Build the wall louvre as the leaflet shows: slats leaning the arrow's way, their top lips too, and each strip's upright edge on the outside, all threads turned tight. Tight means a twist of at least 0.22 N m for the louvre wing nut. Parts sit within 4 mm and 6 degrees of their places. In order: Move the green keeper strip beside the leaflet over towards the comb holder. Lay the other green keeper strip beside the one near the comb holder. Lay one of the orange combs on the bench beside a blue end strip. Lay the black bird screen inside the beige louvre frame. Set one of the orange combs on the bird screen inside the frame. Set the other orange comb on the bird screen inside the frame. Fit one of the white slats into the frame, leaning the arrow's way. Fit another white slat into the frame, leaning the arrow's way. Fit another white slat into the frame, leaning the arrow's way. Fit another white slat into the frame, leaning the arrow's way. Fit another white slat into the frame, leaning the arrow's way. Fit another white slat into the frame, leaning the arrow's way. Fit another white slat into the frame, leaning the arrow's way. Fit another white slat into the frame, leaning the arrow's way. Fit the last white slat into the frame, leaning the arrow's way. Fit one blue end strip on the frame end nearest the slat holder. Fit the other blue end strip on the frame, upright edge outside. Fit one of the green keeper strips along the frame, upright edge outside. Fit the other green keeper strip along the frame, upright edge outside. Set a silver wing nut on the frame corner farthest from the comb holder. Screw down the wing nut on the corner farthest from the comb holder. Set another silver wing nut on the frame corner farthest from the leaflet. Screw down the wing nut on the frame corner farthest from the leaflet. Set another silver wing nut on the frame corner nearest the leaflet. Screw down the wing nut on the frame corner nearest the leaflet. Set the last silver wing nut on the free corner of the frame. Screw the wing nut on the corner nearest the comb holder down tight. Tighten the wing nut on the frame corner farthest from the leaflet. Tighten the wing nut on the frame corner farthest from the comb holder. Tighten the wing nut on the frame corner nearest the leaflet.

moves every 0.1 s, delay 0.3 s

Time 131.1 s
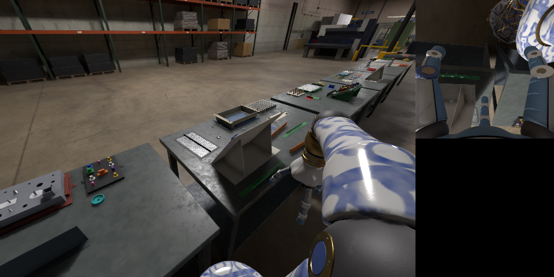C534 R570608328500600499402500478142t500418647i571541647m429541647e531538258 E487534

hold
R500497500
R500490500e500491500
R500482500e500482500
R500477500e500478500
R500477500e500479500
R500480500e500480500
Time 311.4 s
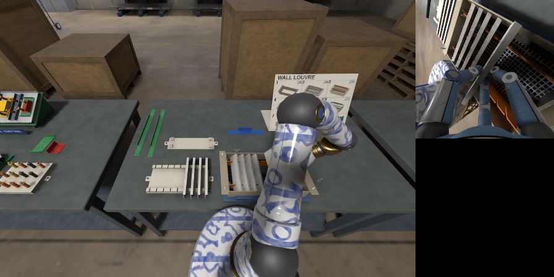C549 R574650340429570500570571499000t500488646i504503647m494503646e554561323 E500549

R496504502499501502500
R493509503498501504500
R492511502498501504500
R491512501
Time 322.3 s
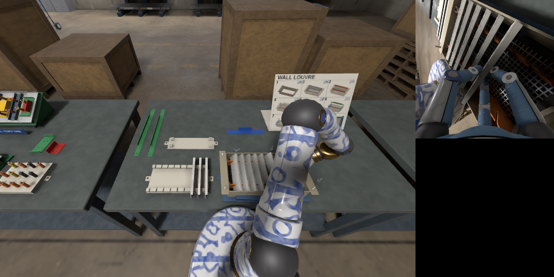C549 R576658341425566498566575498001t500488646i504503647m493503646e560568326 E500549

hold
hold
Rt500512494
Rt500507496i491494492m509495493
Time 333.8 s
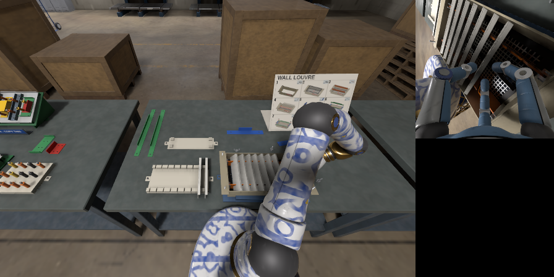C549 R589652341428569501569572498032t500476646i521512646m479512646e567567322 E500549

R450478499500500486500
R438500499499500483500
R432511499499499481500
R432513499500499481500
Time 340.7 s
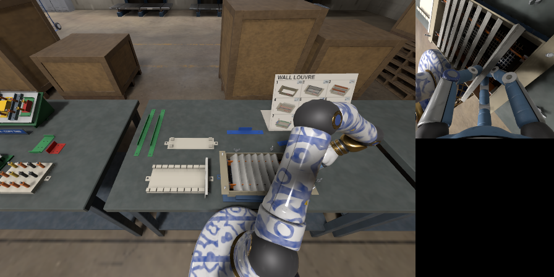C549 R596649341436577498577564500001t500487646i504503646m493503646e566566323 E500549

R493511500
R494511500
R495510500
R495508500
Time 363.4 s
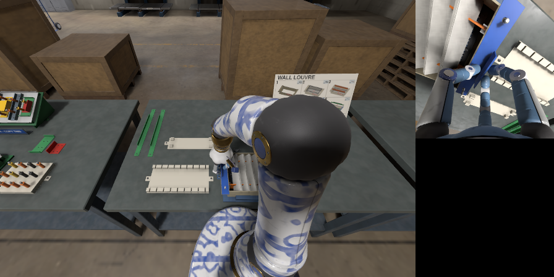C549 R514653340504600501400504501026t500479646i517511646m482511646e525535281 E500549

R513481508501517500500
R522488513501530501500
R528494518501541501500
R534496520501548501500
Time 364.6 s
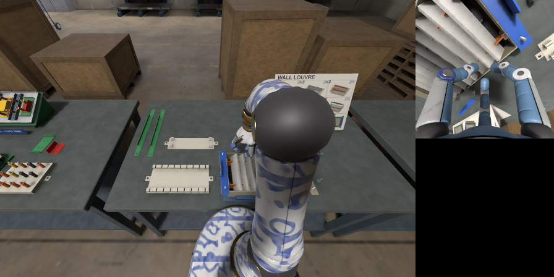C549 R547643360502600500507500600027t500479647i518510647m481511647e524539293 E500549

R536497522501552500500
R537497522501552500500
R537496521502552500500e502523531
R537496521502552500500e505525531
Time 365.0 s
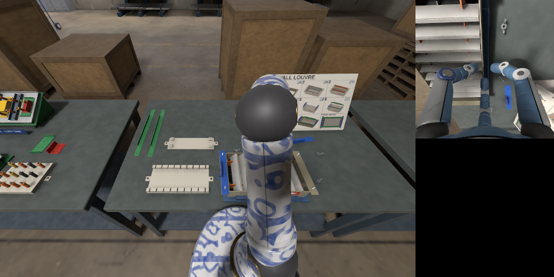C549 R563641369502600499576500565027t500479647i518510647m481511647e523546306 E500549

R536496522501552501500e510526531
R536496521501552501500e515527530
R537496521501552500500
R536497521501552500500
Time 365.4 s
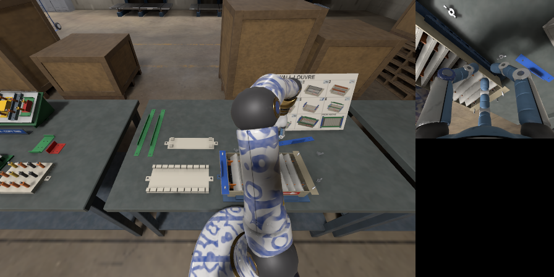C549 R577639377501600499600499502027t500479647i518510647m481511647e526557320 E500549

R536497521501551500500
R535497520501549501500
R530506517501543501500
R523518513501534500500
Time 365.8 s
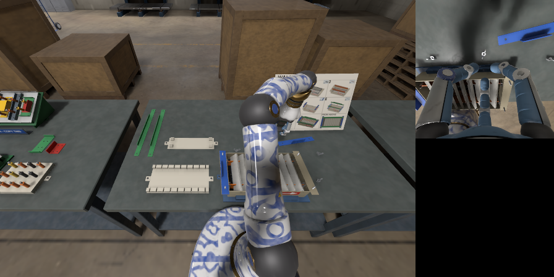C549 R593638387500600499572499430027t500479647i518510647m481511647e537570331 E500549

R514521509500521500500
R506519504500508500500
R502512501
R499504500
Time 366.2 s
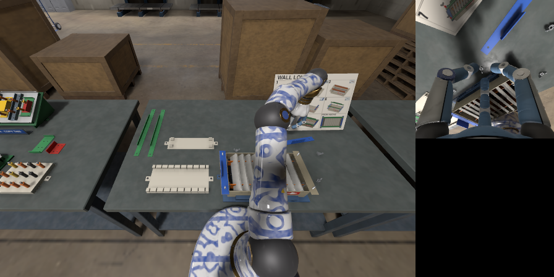C549 R605642393500600500521500402027t500479647i518510647m481511647e548581336 E500549

hold
hold
R512507499501500500500
R525515498e518514503
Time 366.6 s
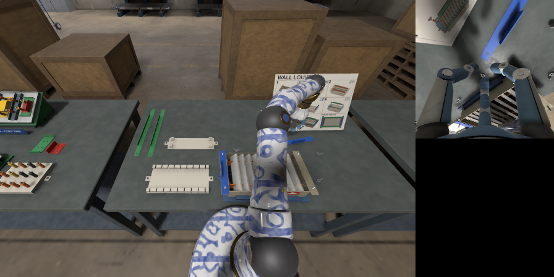C549 R606646394499600500518500402027t500479647i518510647m481511647e548582337 E500549

R536521497
R540524497
R538523497
R532522497
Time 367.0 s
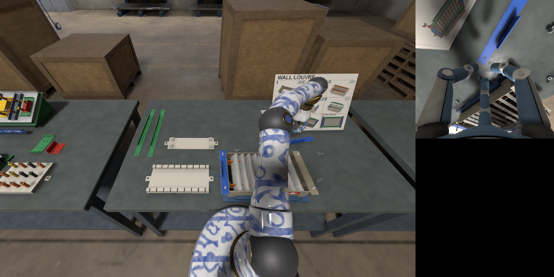C549 R613651394499600500518500402027t500479647i518510647m481511647e556587338 E500549

R519522499501500499500
R508521500
R502519500
R501516500
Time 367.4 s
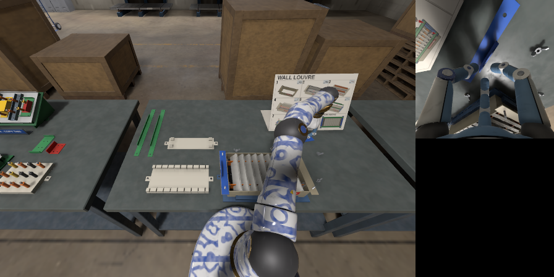C549 R628662392500600500518500402027t500479647i518510647m481511647e569596337 E500549

R500509499
hold
hold
hold
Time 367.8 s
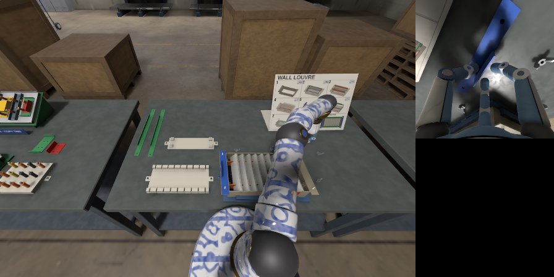C549 R629669392500600501518501402027t500479647i518510647m481511647e569599337 E500549

Rt500504500i498499500m503498500
Rt500506500i496498500m505497500
Rt500506500i496498500
Rt500506500i496498500m505497500
Rt500506500i496498500m505497500
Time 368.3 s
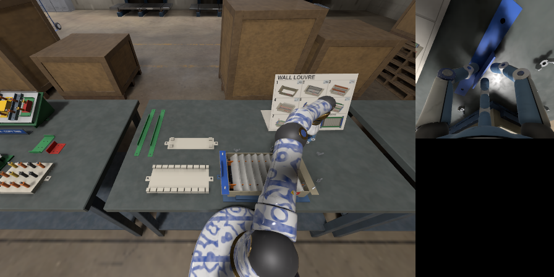C549 R629669392500600501518501402022t500482647i517510647m484510647e569599337 E500549

Rt500506500i496498500m505497500
Rt500506499i496497500m505497499
Rt500501499i495497500m501499499
Ri495497500
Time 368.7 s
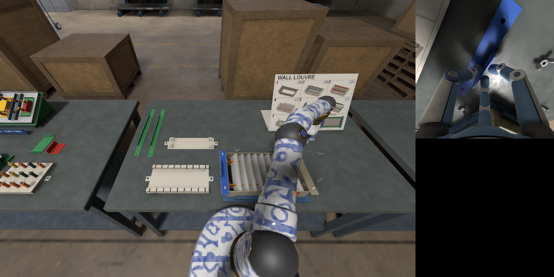C549 R629669392500600501518501402009t500489647i512507647m489507647e569599337 E500549

Ri494496499
Ri494496499
Rt500510495i489493492m511494494
Rt500519490i480488484m521488486
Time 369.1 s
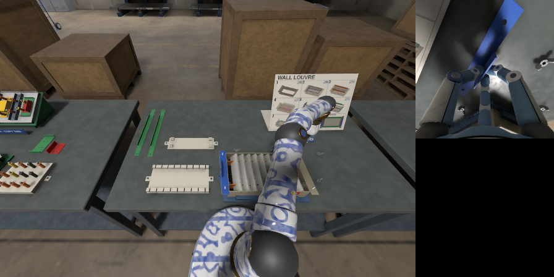C549 R629669392500600501518501402006t500489647i508505648m490506647e569599337 E500549

Rt500525485i475484477m527484479
R500497500t500523485
R500487500
R500475500i475484478m524485480
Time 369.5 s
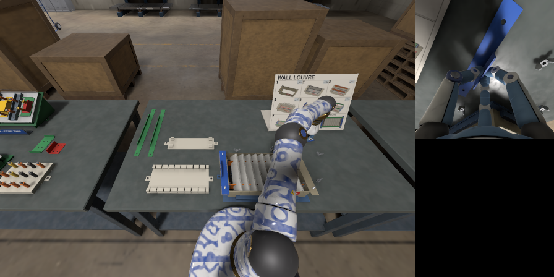C549 R629669392500600501518501402000t500491646i504504646m494505645e569599337 E500549

R499466499
R498462498
R497453495500499500500
R495448489500495500500e493475494
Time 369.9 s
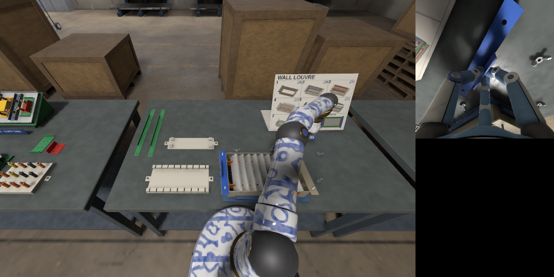C549 R628660392500600501518501402000t500492646i504504646m494505645e569595336 E500549

R488458475500481500500
R480475461499466500500
R475492451499456500500
R475505447499451500500
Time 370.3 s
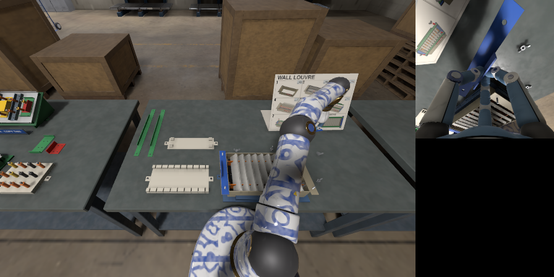C549 R627642388500600501525501403000t500492646i504505646m494505645e563582334 E500549

R475511447499450499500e466461477
R476511449498453499500
R479509456498460499500
R483508465498467500500
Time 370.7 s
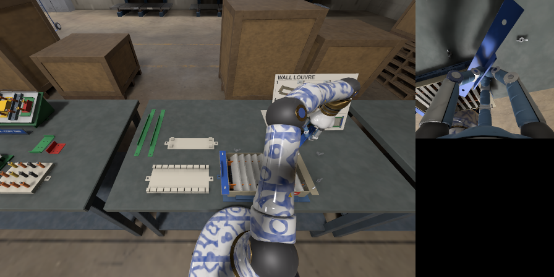C549 R616640367499600502579501439000t500492646i504505646m494505645e545562325 E500549

R489505476498477500500
R493503486499486500500
R496502493499493500500
hold
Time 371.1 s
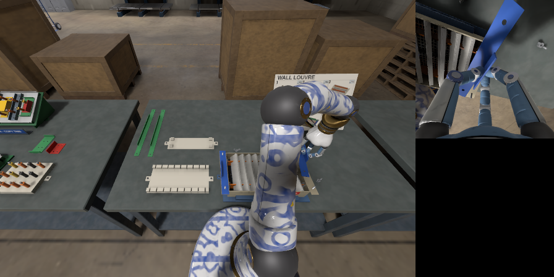C549 R608643349500600500600500493000t500492646i504505646m494505645e540551315 E500549

hold
hold
R507500492500500502500
R513501485
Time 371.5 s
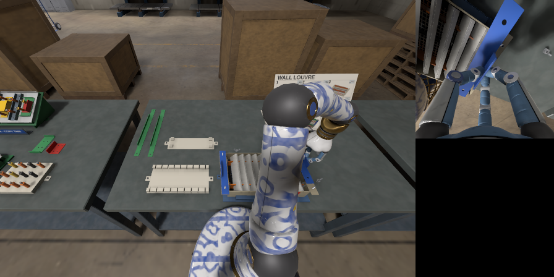C549 R607644347500600499600500499000t500492646i504505646m494505645e540550313 E500549

R516502483500501502500
R514502484500501502500
R509504490500500502500
R504505495
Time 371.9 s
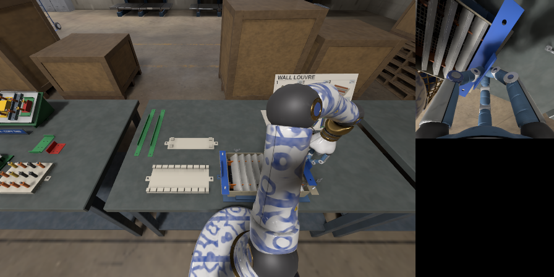C549 R610644343498600500600502499000t500492646i504505646m494505645e544550313 E500549

R501504499
hold
hold
hold
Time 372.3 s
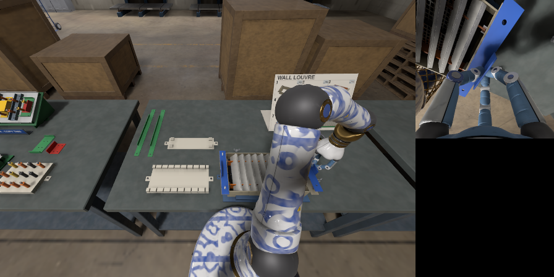C549 R613646339495600500600505499000t500492646i504505646m494505645e547551313 E500549

R500500500
R499502500
R499504500500501499500
R500505500
R500505500
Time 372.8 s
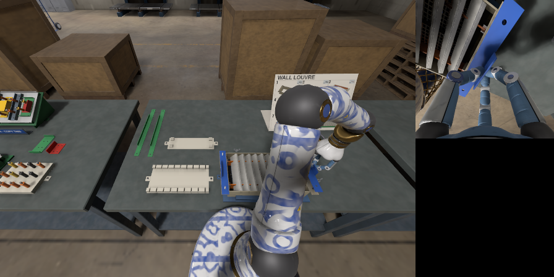C549 R613647339496600500600504499000t500492646i504505646m494505645e546551313 E500549

R500505500
R500504499
R500504499
R500505500
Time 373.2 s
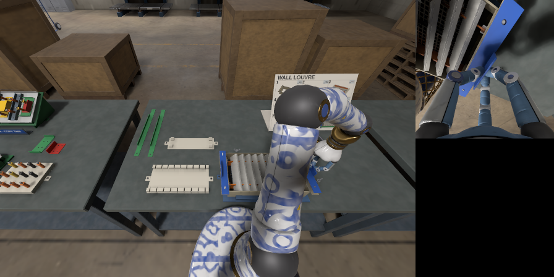C549 R613649340497600500600503498000t500492646i504505646m494505645e546552314 E500549

R500505500
R500505500
R500505500
R500504500
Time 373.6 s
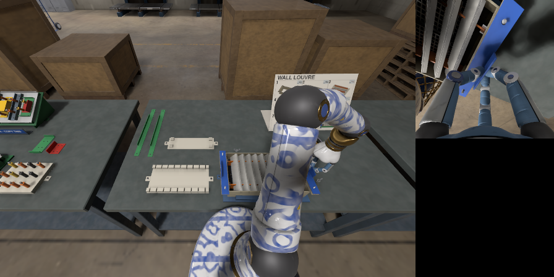C549 R613652339496600500600504498000t500492646i504505646m494505645e547552315 E500549

hold
R500500500
hold
hold
hold
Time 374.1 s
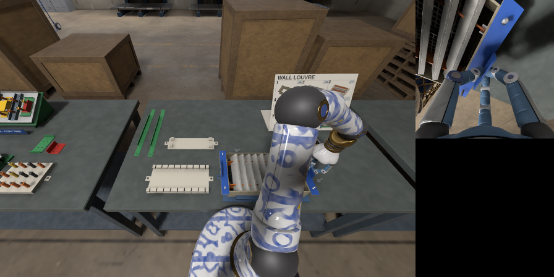C549 R613653339497600500600503498001t500490647i505505646m493505645e547553316 E500549

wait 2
Rt500515492i483489487m516490488
Rt500504499i496497498m504497498
Rt500499500i501500500m499500500
Rt500499500i501501500m499501500
Rt500499499i501501499m499501499
Rt500498499i502501499m498501499
Rt500493499i507503500m494503500
Rt500490500i509504501m492503502
Rt500493501i508503501
Ri505502500m496501501
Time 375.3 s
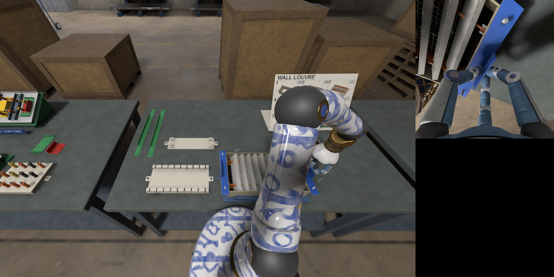C549 R613653339496600500600503498006t500488646i507507646m491507645e547553315 E500549

R500496500m498501500
R500485500i502500500
R498473501501498500500m499500500
R493464502500495500500
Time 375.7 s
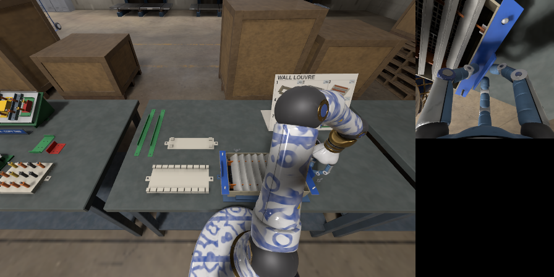C549 R613653339496600500600504498022t500480647i516510646m484509646e547553315 E500549

R484465506500488500500
R464480515501472500500
R447496522501460500500
R440503525501455500500
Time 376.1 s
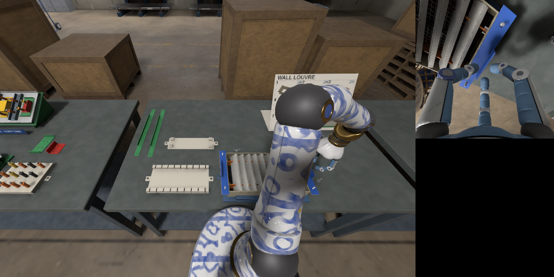C549 R611641340497600500600503504024t500479647i517510646m483510646e543547308 E500549

R440505525501454500500
R441505525501454500500e484495490
R440504525501454500500
R440504525501454500500
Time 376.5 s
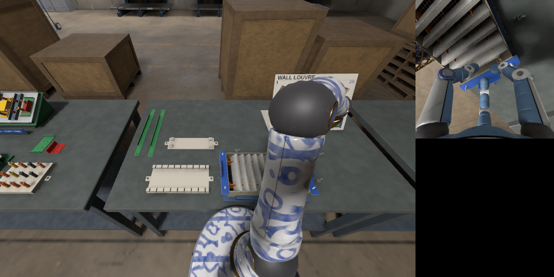C549 R586639351497600500575502566024t500479647i517510646m483510646e535541299 E500549

R440504524501454500500
R440504525501454500500
R440505525501455500500
R440504524501455500500
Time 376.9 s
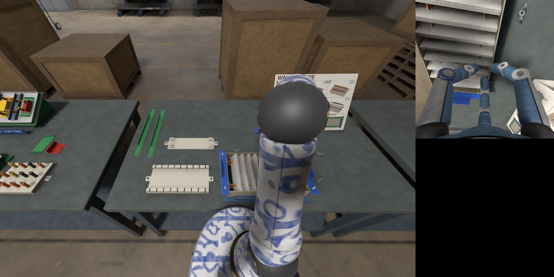C549 R559641362499600499513501599024t500479647i517510646m483510646e529541297 E500549

R440504524501454500500
R441504525501454500500e483512515
R441505525501454500500e482515517
R442505524501456500500e484516518
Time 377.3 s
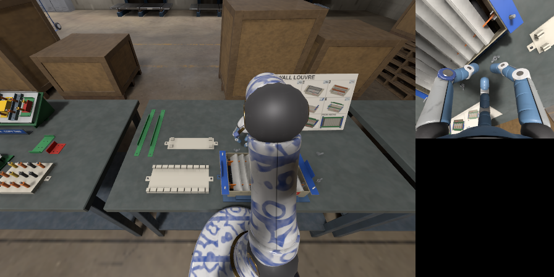C549 R536643372500600499454501589024t500479647i517510646m483510646e524544301 E500549

R445504522501458501500e486517518
R454503519501464501500
R464503515501472500500
R477502510500482500500
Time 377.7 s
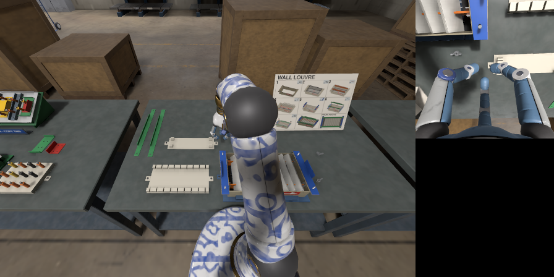C549 R511645383501600499408501540024t500479647i517510646m483510646e516551309 E500549

R487501506500489501500
R495500502
R499499500501499500500
hold
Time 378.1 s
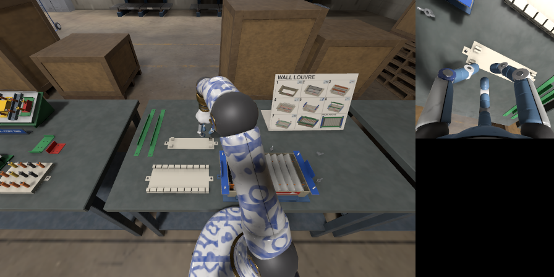C549 R497646388501600499400501503024t500479647i517510646m483510646e513556314 E500549

hold
hold
B500504500
B500510500
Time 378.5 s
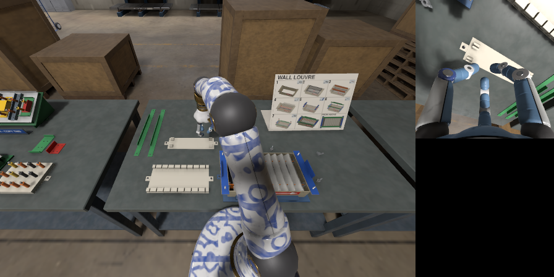C549 R496646389501600500400501501024t500479647i517510646m483510646e513556314 E500549

B500517500
B500523500
B499528499
R499500500 B499533499
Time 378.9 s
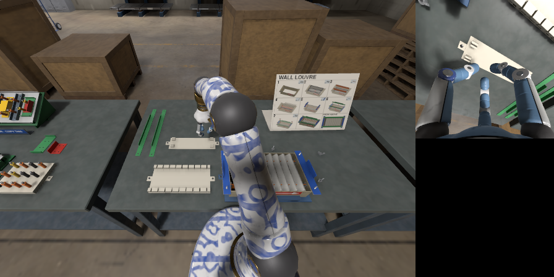C549 R496646389501600500400501501024t500479647i517510646m483510646e514555314 E500549

B500538500
B500542500
B499545500
B499548499
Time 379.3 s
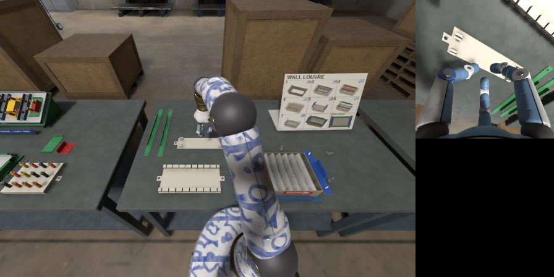C549 R496646389501600500400501501024t500479647i517510646m483510646e515556314 E500549

B500550499
B500551499
B499551500
B499550500
